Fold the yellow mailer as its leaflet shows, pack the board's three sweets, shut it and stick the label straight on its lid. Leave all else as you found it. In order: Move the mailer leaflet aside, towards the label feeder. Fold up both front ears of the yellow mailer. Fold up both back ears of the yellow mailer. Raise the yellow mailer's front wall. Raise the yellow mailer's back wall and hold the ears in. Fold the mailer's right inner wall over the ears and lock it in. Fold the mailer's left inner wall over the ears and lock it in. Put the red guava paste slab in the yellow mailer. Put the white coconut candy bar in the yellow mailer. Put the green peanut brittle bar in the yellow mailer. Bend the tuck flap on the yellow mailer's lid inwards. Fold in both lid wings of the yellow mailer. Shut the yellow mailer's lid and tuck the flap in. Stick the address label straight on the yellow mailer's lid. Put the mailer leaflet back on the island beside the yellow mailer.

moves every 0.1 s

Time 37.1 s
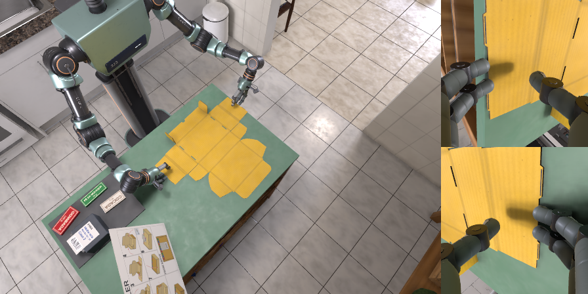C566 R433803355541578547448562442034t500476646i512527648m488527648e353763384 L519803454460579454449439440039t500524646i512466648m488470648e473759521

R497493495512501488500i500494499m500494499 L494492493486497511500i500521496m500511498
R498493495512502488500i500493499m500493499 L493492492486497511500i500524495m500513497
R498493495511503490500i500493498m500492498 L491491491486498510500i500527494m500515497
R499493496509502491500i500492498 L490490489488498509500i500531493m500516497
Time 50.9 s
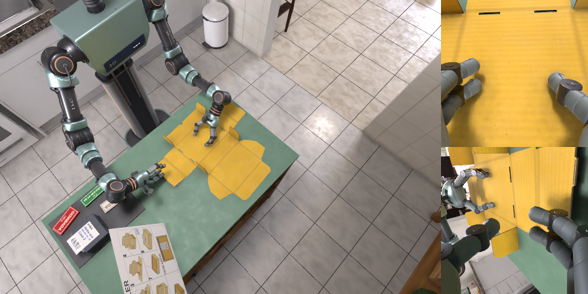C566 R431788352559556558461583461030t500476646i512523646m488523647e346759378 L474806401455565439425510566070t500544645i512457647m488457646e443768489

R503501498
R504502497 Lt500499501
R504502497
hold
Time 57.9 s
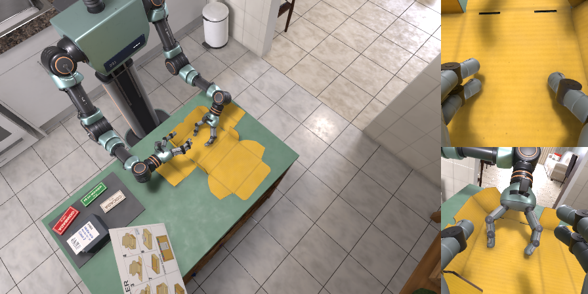C566 R456774383564517575576471441085t500448646i512550647m488550647e360768394 L474806401454565439425509566070t500544646i512457647m488457647e443768489

R535513476508515510500
R534514476508515510500
R533515475508515510500
R531516476508515510500
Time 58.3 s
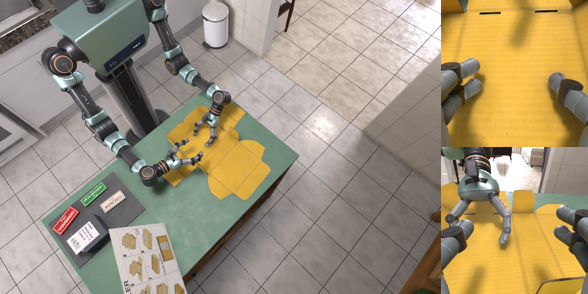C566 R469779374576519562565489425085t500448646i512550647m488550647e368765393 L474806401455565439425510566070t500545645i512457647m488457647e443768490

R531516477508515511500
R530517478508514511500
R527516480507513510500 Lt500500501
R518511487505509506500
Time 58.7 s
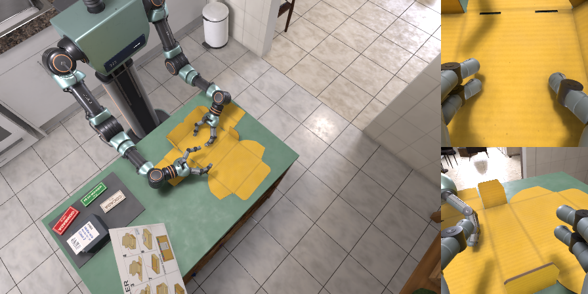C566 R481785365583524550550506414085t500448646i512550647m488550647e375761391 L474806401455565439425510566070t500545645i512457647m488457647e443768490

R508505494 Lm500496500
hold
hold
hold
hold
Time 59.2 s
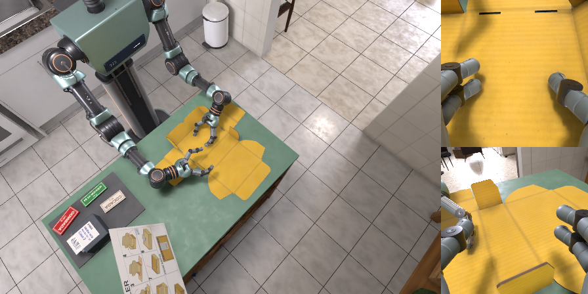C566 R481786365584524548548507413085t500448646i512550647m488550647e376761391 L474806401455565439425509566070t500544645i512457647m488457646e443768490

R502513499 Lt500499502
R503525498 Lm500496501
R503532498
R503529498 Lt500500501
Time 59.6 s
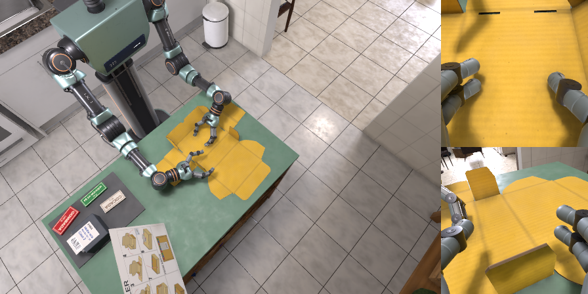C566 R482795364584524549549507413085t500448646i512550647m488550647e379759389 L474806401454565439425509566070t500544646i512457647m488457647e443768489

R500520500
R497508502
R494498505501500501500
R492492507503499501500
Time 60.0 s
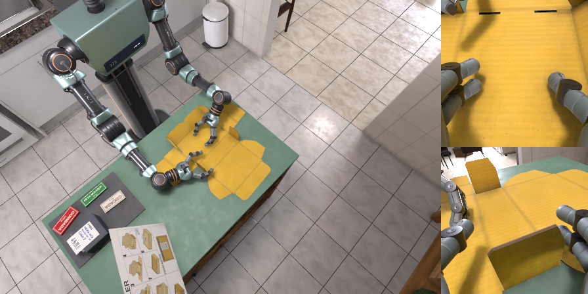C566 R480797366584524549549508413085t500448646i512550647m488550647e378759390 L474806401454565439425509566070t500544646i512457647m488457647e443768490

R489486508506497501500
R487482508508495500500
R484479510510494500500
R481479513511494501500
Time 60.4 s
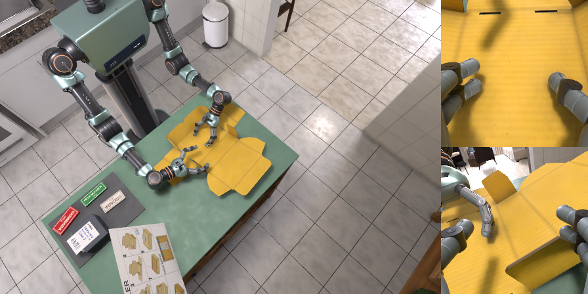C566 R474789370580518557554517418088t500448646i512550647m488556646e373762391 L474806401454565439425509566070t500545646i512457647m488458647e443768490

R478482515511493502500m500493501 Lt500499500
R475487517512493502500m500491502
R474494517512493502500m500489502
R475499517512493503500m500488502
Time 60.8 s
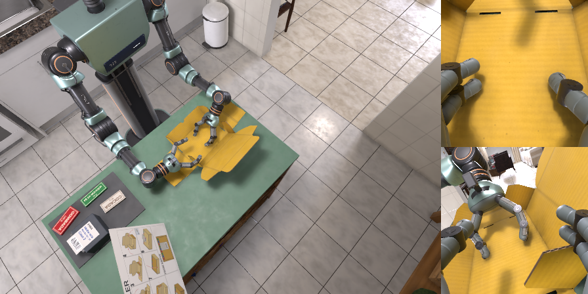C566 R464783376574510566561529427087t500448646i512550647m488554647e367765393 L474806401455565439425510566070t500544645i512457647m488457647e443768490

R477505515511493504500m500489501
R480508512511494504500m500491500 Lt500499501
R488510507508496503500
R495510504m500498500
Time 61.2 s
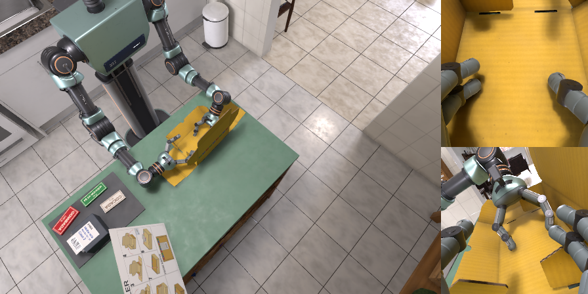C566 R457785381569505572565538435081t500448646i512550647m488543647e363767394 L474806401455565439425510566070t500544645i512457647m488457647e443768490

R500507502502499502500m500501500
Rm500504500
R502504499m500506500
Rm500508500 Lt500500502
Rm500509499 L500515501
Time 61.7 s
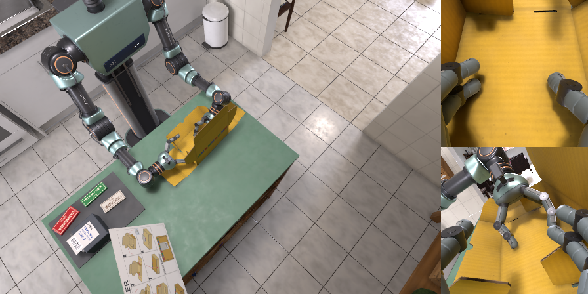C566 R457785382568505573566539435082t500448646i512550647m488543647e363767395 L474806401455565439425510566070t500543645i512457647m488456647e443768490

Rm500510499 L501504500
R502505498m500511499 L503490500t500496501i500504500m500502500
Rm500513499 L505480504500499496500t500496500i500510500m500511500
Rm500516498 L506474508499499496500t500491499m500511500
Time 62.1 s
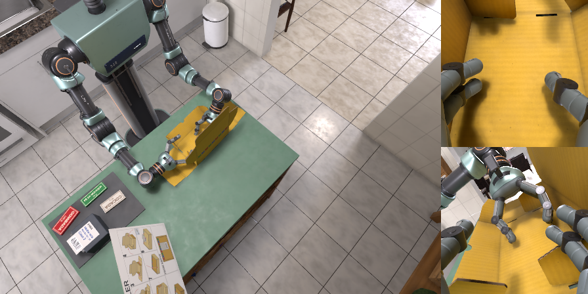C566 R457785381568505573566539436081t500448646i512550647m488541647e363767394 L476801402457567440425511565062t500540647i512462647m488460647e442769490

Rm500518498 L506476513500499496500t500496499i500505500m500505500
Rm500520497 L506475513500498496500t500495499i500503499m500505499
Rm500520497 L508477514t500488497i500510498m500510498
Rm500520497 L509479516500499500500t500498500i500501500m500503500
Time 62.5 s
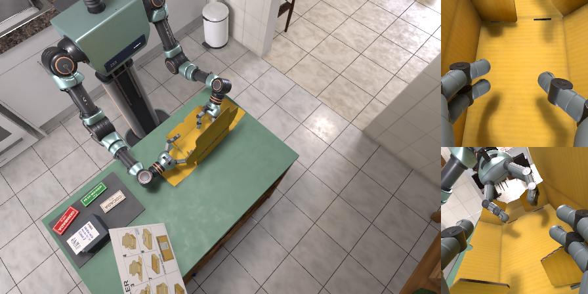C566 R457784381568505573566539435083t500448646i512550647m488545647e363767395 L478792407462569439424514563044t500531645i512470646m488469646e442770493

Rm500520497 L509479517500499501500
Rm500521497 L509479518499498501500
Rm500522496 L507482519
Rm500522496 L506485521498499501500
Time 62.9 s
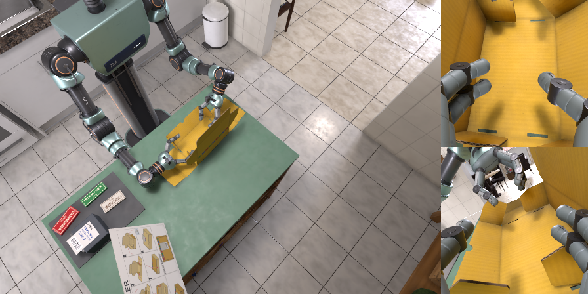C566 R457784382568505573566538435083t500448646i512550647m488547647e363767395 L482783415462568437423514562049t500534646i512467647m488468647e446770499

Rm500522496 L506485523497499502500
Rm500522496 L505487522497499502500
Rm500522495 L499496516496505504500
Rm500522495 L491506510493511506500
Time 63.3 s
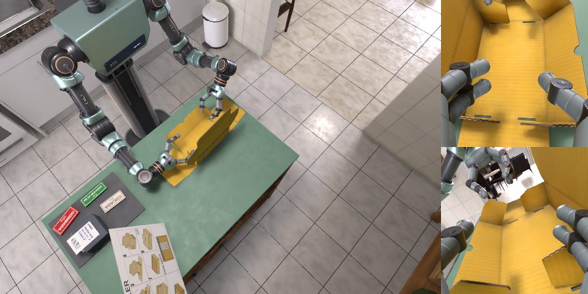C566 R457784382568505573566538435084t500448646i512550647m488549647e363767395 L482780423457563435424514564049t500534646i512467647m488468647e451771509

Rm500522495 L488510506491513508500
L489510507490512508500
L490508508489512508500
L491507510487511509500
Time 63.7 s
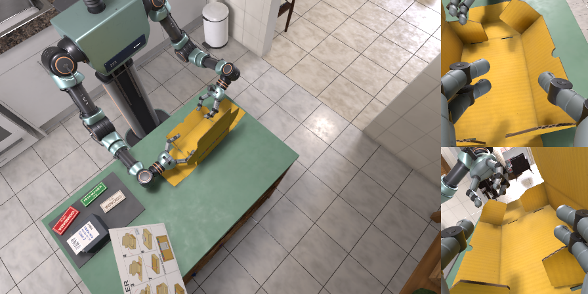C566 R457784382568505573566538435085t500448646i512550647m488550647e363767395 L477783427440547436435517574049t500534646i512467647m488468647e452771514

L494504510487509509500
L496503511486507508500
Rm500521495 L498501511485505508500
L500500511485503508500
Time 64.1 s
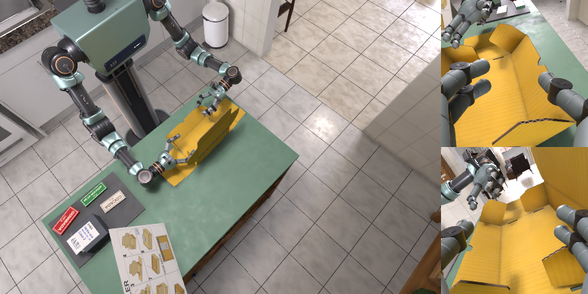C566 R457784382568505573566538435085t500448646i512550647m488550647e363767395 L475783431429526434439525575049t500534646i512467647m488468647e454770518

L503499512484502508500
L505500512485501507500
L506507507490500505500
L505513500
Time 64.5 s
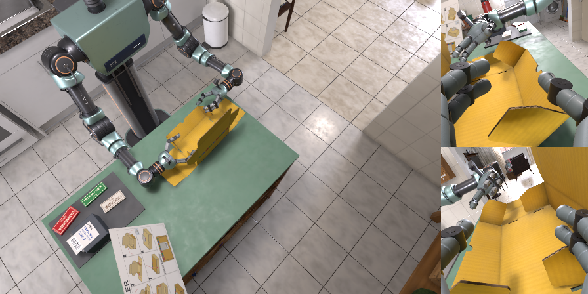C566 R457784382568505573566538435085t500448646i512550647m488551647e363767395 L477784436427508432437533571049t500534646i512467647m488468647e455770521

L504513495
L505508494
L509504491501499501500
L512501488502497502500
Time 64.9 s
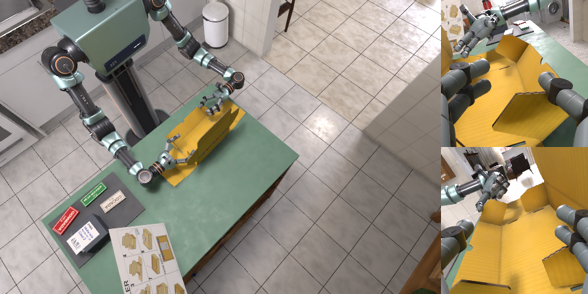C566 R457784382568505573566537435085t500448646i512550647m488551647e363767395 L480787433428507431436532570050t500534646i512467647m488468647e457769517

L515501486503496503500
L516503485503496504500
Rm500519496 L517505484503496504500
L517507484503496504500
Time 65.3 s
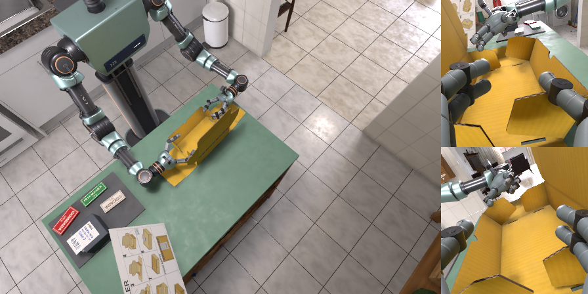C566 R457784382568505573566537435085t500448646i512550647m488551647e363767395 L486788427431506428431525568050t500534646i512467647m488468647e461767511

L517509485503495504500
Rm500518496 L516510486503495504500
L512511490504496505500
L507510494505497506500
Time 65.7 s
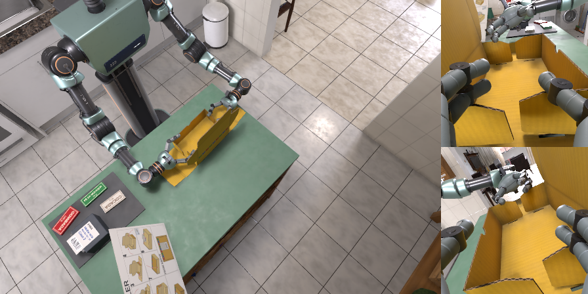C566 R457784382568505573566537435085t500448646i512550647m488551647e363767395 L492791423435505424426517565049t500534646i512467647m488468647e465763506

L503508497504499505500
Rm500517497 L501507498
Lt500501499
L501507499m500497500
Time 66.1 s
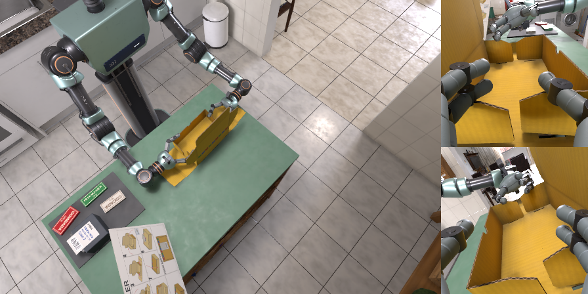C566 R457784382568505573566538435086t500448646i512550647m488552647e363767395 L492791422435504424425514565049t500534645i512467647m488469647e466763505

Rm500516497
Lm500496500
hold
R501506497m500516497 Lm500495500
R499498496 Lt500501501
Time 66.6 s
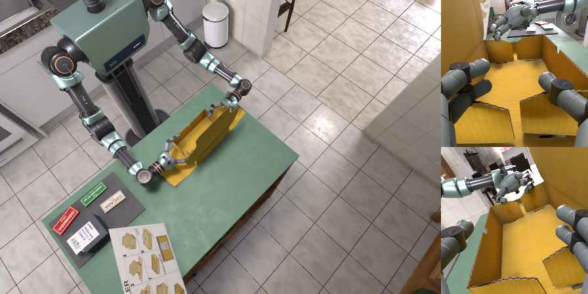C566 R457784382568505573566538435086t500448646i512550647m488553647e363767395 L492791422435504424425514565049t500534645i512467647m488468647e466763505

R495490491t500504500i500496500m500505499
R483490480t500512500i500488500m500491500 L500507500502499501500
R472494472502500502500m500486501
R475501477502500508500i500488500m500486501
